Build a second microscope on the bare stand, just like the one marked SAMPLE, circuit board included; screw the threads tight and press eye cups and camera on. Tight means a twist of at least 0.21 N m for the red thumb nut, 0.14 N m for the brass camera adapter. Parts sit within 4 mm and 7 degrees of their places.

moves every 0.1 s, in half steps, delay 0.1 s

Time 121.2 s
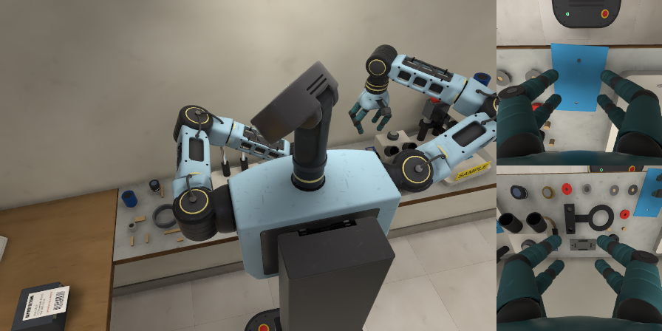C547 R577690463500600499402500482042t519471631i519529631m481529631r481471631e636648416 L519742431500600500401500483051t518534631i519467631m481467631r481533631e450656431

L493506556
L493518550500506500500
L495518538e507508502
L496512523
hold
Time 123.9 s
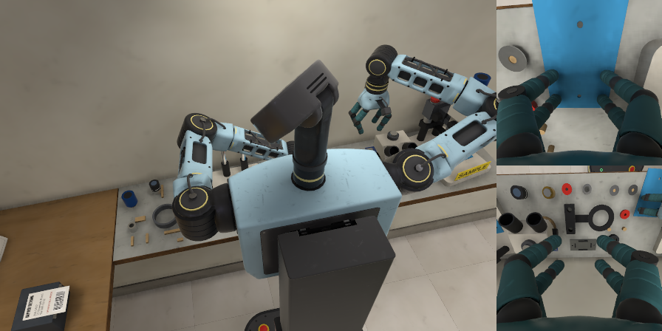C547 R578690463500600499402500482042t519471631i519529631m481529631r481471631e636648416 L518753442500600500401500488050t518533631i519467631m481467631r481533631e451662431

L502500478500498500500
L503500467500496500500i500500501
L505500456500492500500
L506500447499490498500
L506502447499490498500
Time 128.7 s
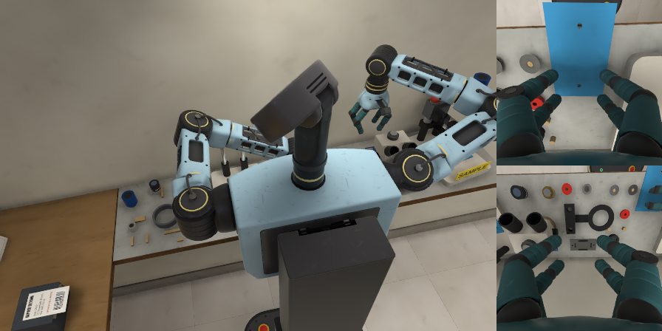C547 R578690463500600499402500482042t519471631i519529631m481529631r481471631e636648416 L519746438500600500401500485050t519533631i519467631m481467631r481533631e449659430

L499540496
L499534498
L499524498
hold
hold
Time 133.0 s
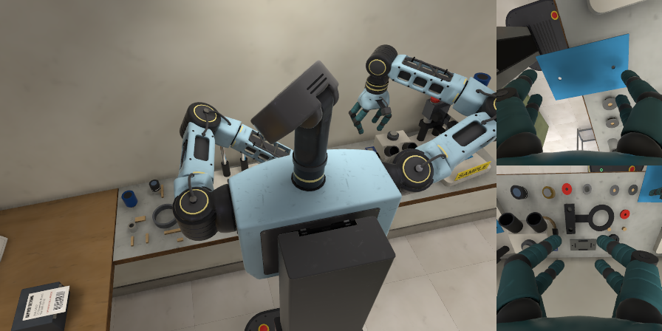C547 R578690463500600499402500482042t519471631i519529631m481529631r481471631e636648416 L522745421501600500515499599104t519560631i519440631m481440631r481560631e455654431

L502500478501610502500
L502500478500608500500
L502500478500606500500e515490499
L502500478502600499500e513488500
L502500478502588499500e515490499
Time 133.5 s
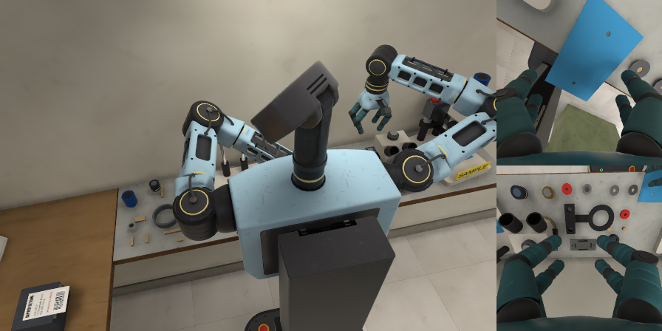C547 R578690463500600499402500482042t519471631i519529631m481529631r481471631e636648416 L523745417501600500574500567104t519560631i519440631m481440631r481560631e457653431

L502500478502574499500e511492500
L501500480500556500500e513494500
L500500483500542500500
L500500489500526500500
hold
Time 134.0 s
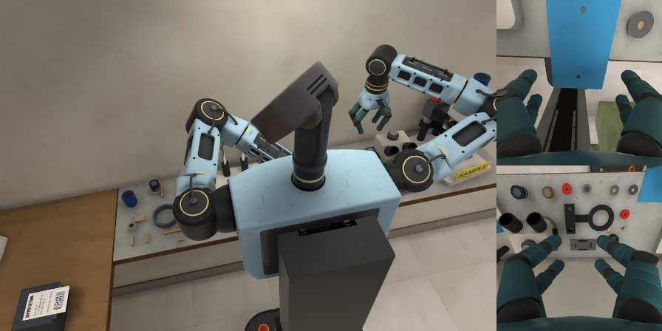C547 R578690463500600499402500482042t519471631i519529631m481529631r481471631e636648416 L523745413501600500598499520104t519560631i519440631m481440631r481560631e460651431

L499500496
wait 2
L497504497
L499512496
L499524496
L499536496501498502500
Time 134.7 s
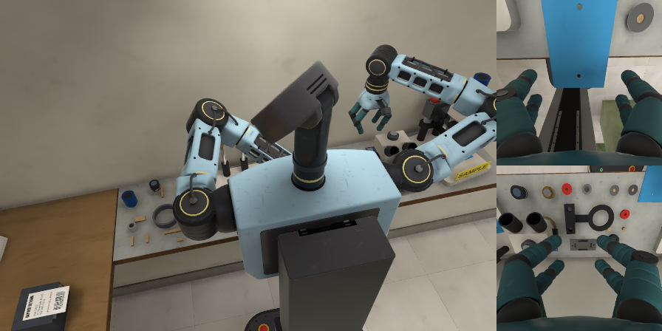C547 R578690463500600499402500482042t519471631i519529631m481529631r481471631e636648416 L523746412501600500599499516104t519560631i519440631m481440631r481560631e460651431

L497544497
L497546497
L499538498500500500500
L499528498
hold
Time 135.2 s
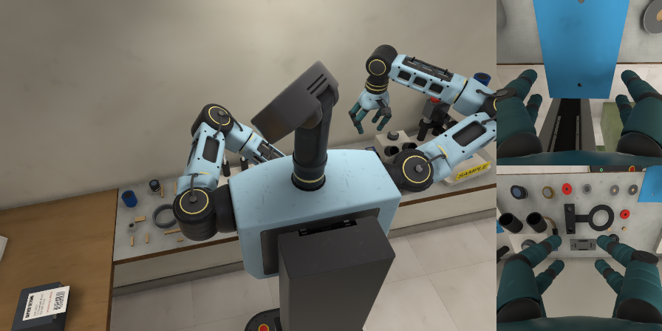C547 R578690463500600499402500482042t519471631i519529631m481529631r481471631e636648416 L523754412500600500599500517104t519560631i519440631m481440631r481560631e463657431

hold
L497502497
Lt500495500i500505500m500505500r500495500
Lr500490500
Lt500496500i500505500m500505500r500496500
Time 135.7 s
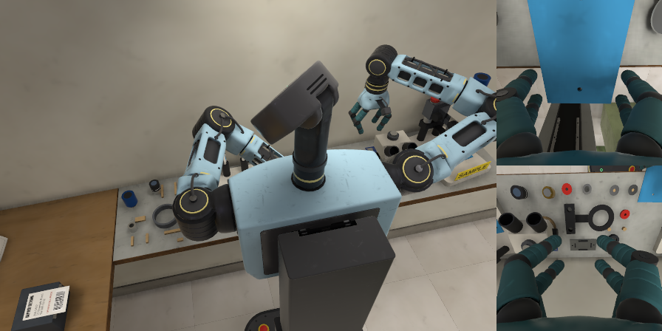C547 R578690463500600499402500482042t519471631i519529631m481529631r481471631e636648416 L523756412500600500599500517101t519558631i519441631m481441631r481559631e463658431

Lt500496500i500505500m500505500r500496500
Lt500496500i500505500m500505500r500497500
Li500506501m500506501r500494501
Lt500482500i500528500m500528500r500472499
Lt500468498i500548493m500548493r500452492
Lt500467497i500550491m500550491r500450490
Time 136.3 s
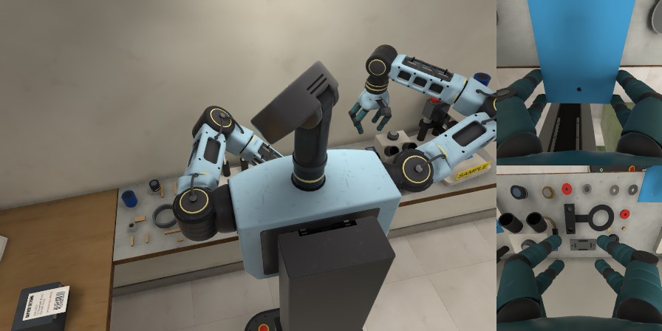C547 R578690463500600499402500482042t519471631i519529631m481529631r481471631e636648416 L523756412500600500599500517085t519551631i519450632m481449631r481550632e463658431

Lt500474499i500541495m500541495r500459495
Lt500481500i500531498m500531498r500469498
Lt500487501i500523500m500523500r500478500
Lt500490501i500518500m500518500r500483500
Lt500492501i500514501m500514501r500486501
Li500515501m500515501r500485501
R498502501 L499496498t500489501i500518500m500518500r500481500
R496508506 L499490498t500486501i500522500m500522500r500477500
R492520520 L499482498t500485501i500524500m500524500r500475500
R487536535 L499476498i500523500m500523500r500476500
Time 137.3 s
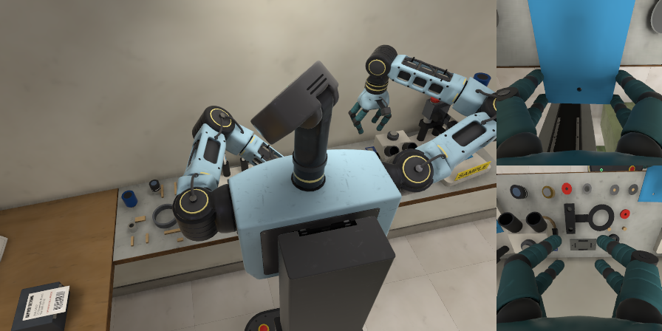C547 R577691463500600499402500482042t519471631i519529631m481529631r481471631e636648416 L523756412500600500599500517085t519550631i519450632m481450632r481550632e463658431

R481556552t500488500i500512501m500511500r500488501 L497472499500496500500t500486501r500477500
R476574567503500501500t500476500i500524501m500523500r500476501 L497466499500490500500
R473590576t500467499i500533500m500533499r500466500 L491458503500474500500
R472600581t500478500i500527499m500527499r500473499 L479450508500452500500
R475608577t499486499m500517499 L466448517500428500500
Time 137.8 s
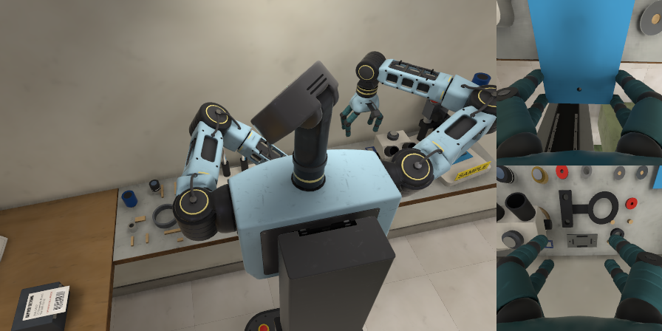C547 R574702474500600499402500482086t519448632i519550632m481549632r481450633e631648424 L523750412500600500598500522085t519550631i519450632m481450632r481550632e461654431

R475616571504498500500e451518557 L453454522500408500500e436470494
R479620559e451524552 L446462526500396500500e435474490
R482624549e453530547 L444470527500390500500e436478488
R488618536e461536538 L447476528500388500500e433486486
R492606524 L448482528500386500500e437490485
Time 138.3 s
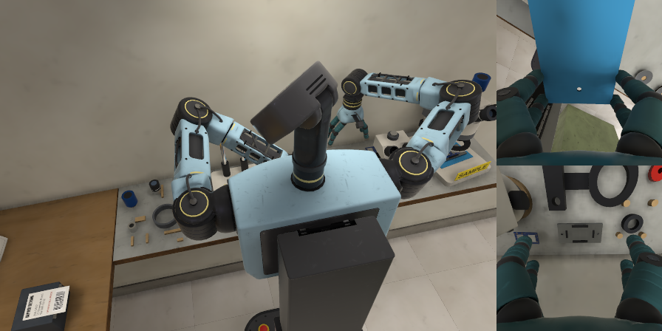C547 R570723488500600499402500482112t518434631i519566631m481566631r481435631e621652435 L515742417500600500573500569085t519550631i519450632m481450632r481550632e449649430

R494586513 L450486525498386501500e445494484
R498562505 L451488524498386501500
R498538501 L451490524498386501500
L451492524501386502500
L453494522501386502500
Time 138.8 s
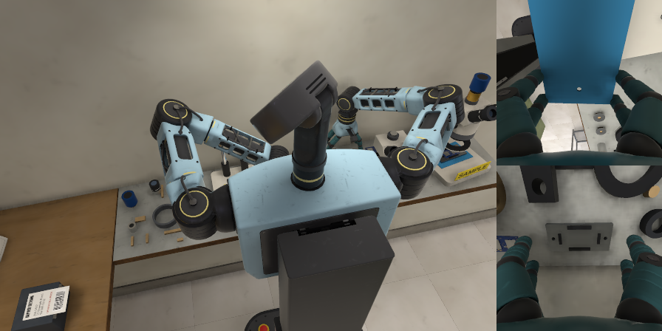C547 R569743492500600500402500482112t518434631i519566631m481566631r481435631e616658440 L504738423501600500493500600085t519550631i519450632m481450632r481550632e436647426

L453494522501386502500e456498480
R499498496 L454496521500386500500e456496478
L455496523500386500500e460496479
L455496523500386500500e462500478
L455496523501386502500e465502479
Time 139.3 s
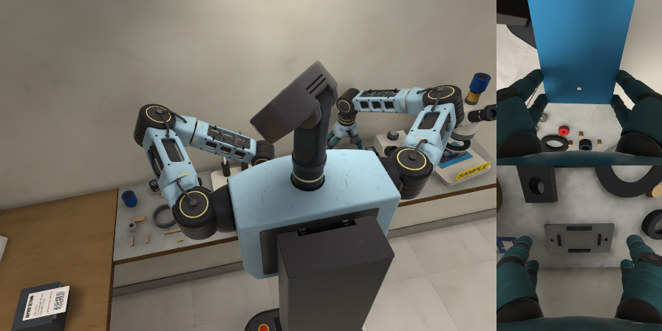C547 R568744492500600501402500482112t518434631i519566631m481566631r481435631e616658440 L495737428501600500423501564085t519550631i519450632m481450632r481550632e427647422

L453498524501386502500e459504477
L453498524500386500500e463504475
L453500522500386500500e461504474
L453500522500386500500e465504475
L451500524500386500500e467506474
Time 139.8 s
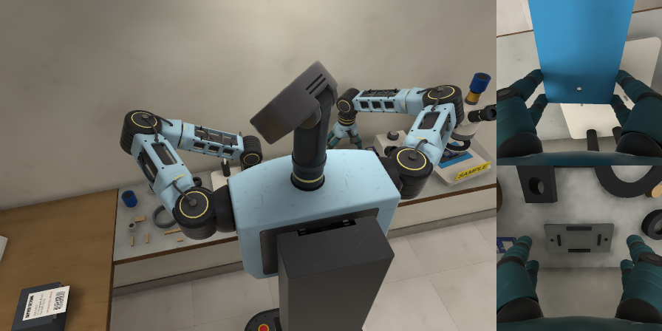C547 R568744492500600501402500482112t518434631i519566631m481566631r481435631e616658440 L487737433500600500400500497085t519550631i519450632m481450632r481550632e419647417

L450502525500386500500e467506474
L448504526500386500500e466508472
L446506526500386500500e469508473
L442510528501386502500e471510474
L439512531501388502500e474510476
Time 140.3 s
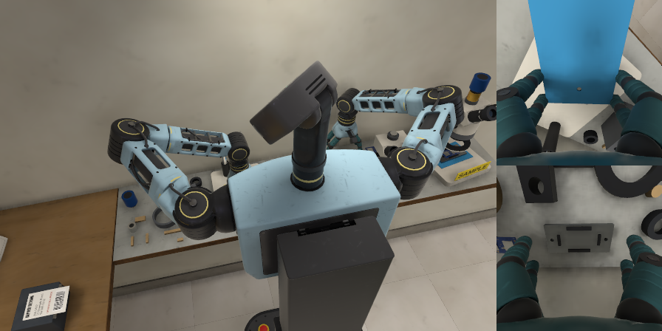C547 R568744492500600501402500482112t518434631i519566631m481566631r481435631e616658440 L477737438500600500433500426085t519550631i519450632m481450632r481550632e412649411

L439518531501396502500e477514479
L445524529500408500500e480516482
L454528521500428500500e484516487
L469528514500450500500e494516496
L483522506503470501500
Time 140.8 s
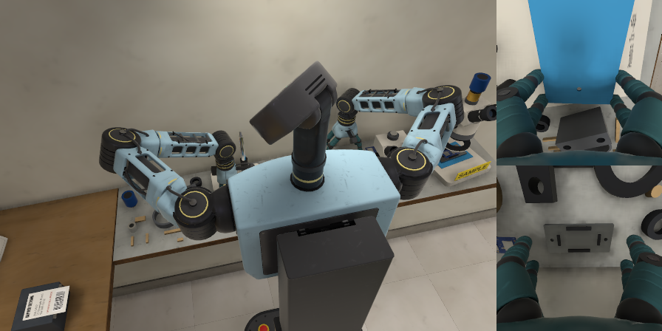C547 R568744492500600501402500482112t518434631i519566631m481566631r481435631e616658440 L464742445500600500506500400085t519550631i519450632m481450632r481550632e408651407

hold
L497506499
L499500498500498500500
hold
hold
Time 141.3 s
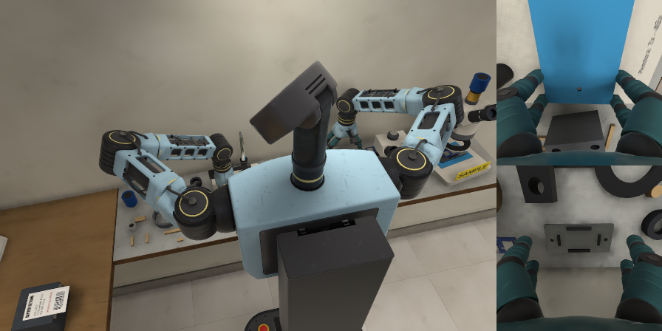C547 R568744492500600501402500482112t518434631i519566631m481566631r481435631e616658440 L462745446499600500519500402085t519550631i519450632m481450632r481550632e407653407

hold
hold
hold
hold
R502498499 L502500499
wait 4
L499500498501500497500
L499502496
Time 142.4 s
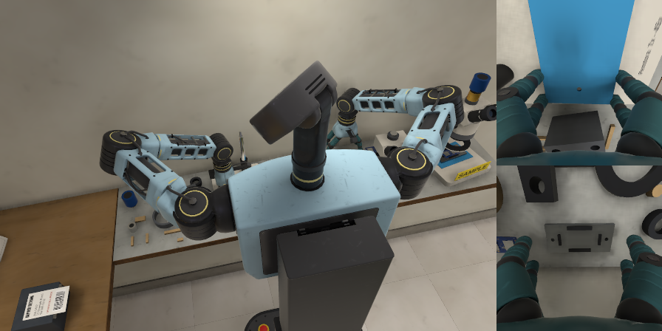C547 R569744492500600500402500482112t518434631i519566631m481566631r481435631e616658440 L462745446499600500519500402085t519550631i519450632m481450632r481550632e408653407

L499506496503498497500
L498508494
L499510496503498497500
L499512496503500497500
L499512496
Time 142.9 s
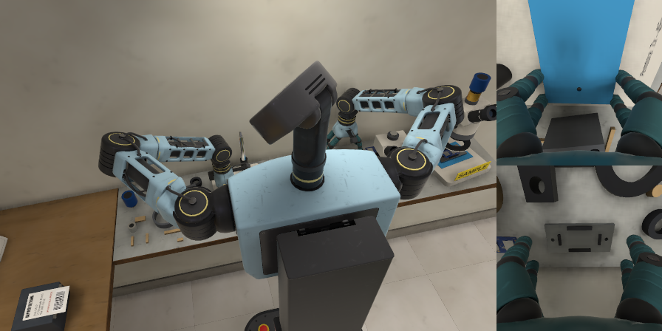C547 R569744492500600501402500482112t518434631i519566631m481566631r481435631e616658440 L462746446501600501520501402085t519550631i519450632m481450632r481550632e407654406

L499510496502500499500
L499508498
L501506497
hold
hold
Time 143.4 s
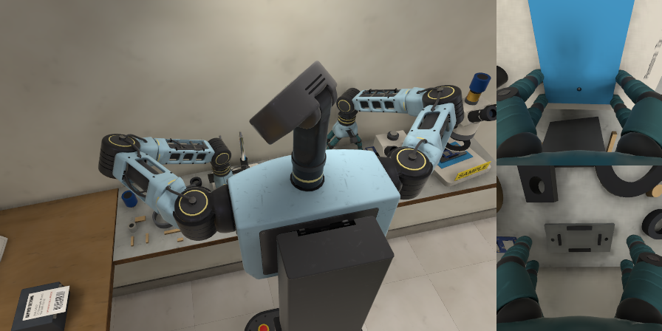C547 R569744492500600501402500482112t518434631i519566631m481566631r481435631e616658440 L462748446502600502520502402085t519550631i519450632m481450632r481550632e406655406

L499500498
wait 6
L499502498t500493501i500511501m500511501r500488501
Lt500501500i500501500m500501500r500501500
Lt500502500i500498500m500498500r500502500
Lt500504500i500496500m500496500r500504500
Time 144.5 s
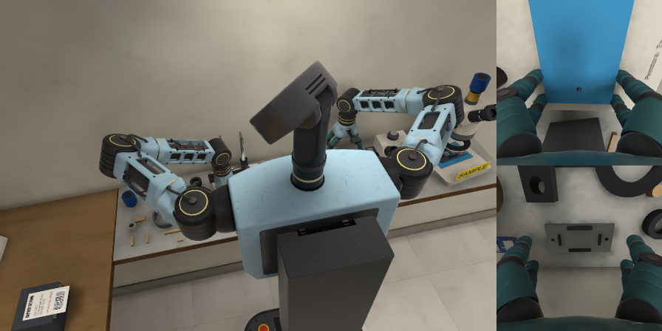C547 R569744492500600501402500482112t518434631i519566631m481566631r481435631e616658440 L462749446502600502520502402087t519552631i519449631m481448631r481551632e407655406

L499500496t500506500i500494500m500494500r500507500
Lm500494500r500508500
Lm500497500r500508499
Lr500506499
Lr500505499
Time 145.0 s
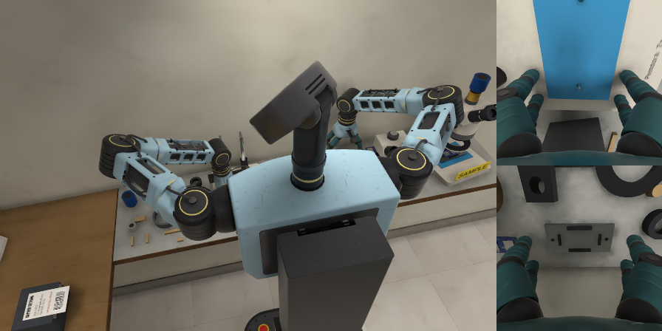C547 R569744492500600501402500482112t518434631i519566631m481566631r481435631e616658440 L462749446502600502520502402099t519558631i519443632m481442631r481558631e407655406

hold
hold
R499504496 Lr500500499
R499512496 Lr500498500
R500526496 Lr500497501
R500540496 Lr500497501
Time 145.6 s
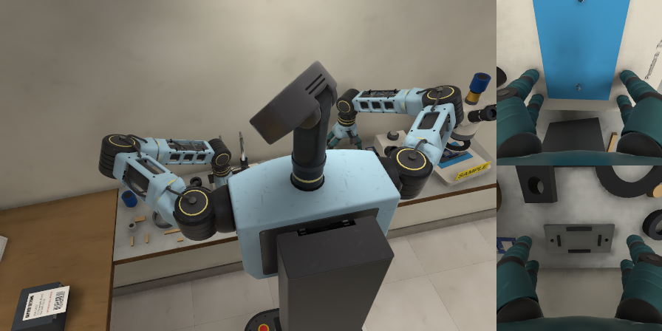C547 R568745492500600501402500482112t518434631i519566631m481566631r481435631e616658440 L462749446502600502520502402100t519558631i519443631m481442631r481561631e406655406

R500548496498500501500
R499548496 Lr500498500
R499540498 Lr500498500
R499528498 Lr500498500
R501516497
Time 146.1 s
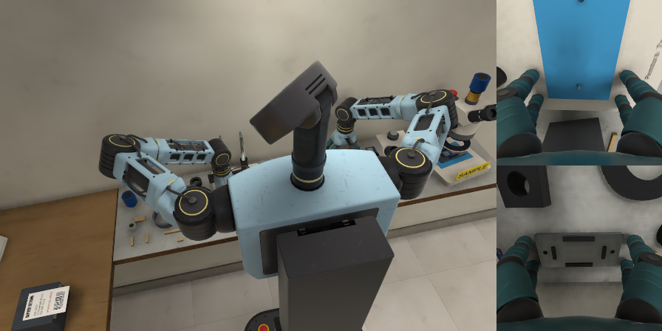C547 R568754492500600499402500481112t518434631i519566631m481566631r481435631e614662441 L462749446502600502520502402100t519558631i519443631m481442631r481558631e406655406

hold
Lr500499500
Rt501505500i500494500m500495500r500505500
Lr500501500
Rt500505500i500494500m500495500r500506500
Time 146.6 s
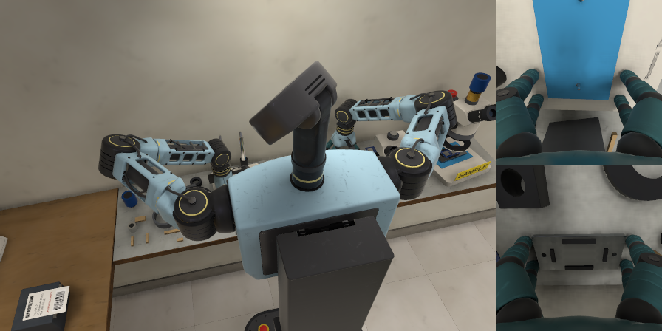C547 R568755492500600500402500482112t518434631i519565631m481566631r481435631e613663441 L462749446502600502520502402100t519558631i519443631m481442631r481557631e406655406

Rt500504500i500499500m500494500r500506500
Rt500504501i500494502m500494502r500506502
Rt500511503i500482504m500484504r500516504
Rt500518504i500471504m500473505r500527505
Rt500520504i500468504m500470504r500531504
hold
R499498498 L499496498
R499488498 L501488497
R499476498 L499470498500504500500r500499500
